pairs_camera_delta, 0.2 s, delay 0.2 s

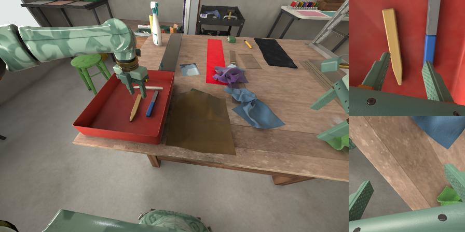R 413 10 335, 0 62 78, 47 -69 55, 110. L -155 -97 507, 0 61 79, 92 30 -24, 50. Base. Head 8 52. Camera 428, 0 -62 -79

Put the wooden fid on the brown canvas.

L: position x=-22 y=+13 z=+15 rotation rx=+0.0 ry=-9.5 rz=-12.0 | base forward=+0 left=+0 turn_left=+0.0
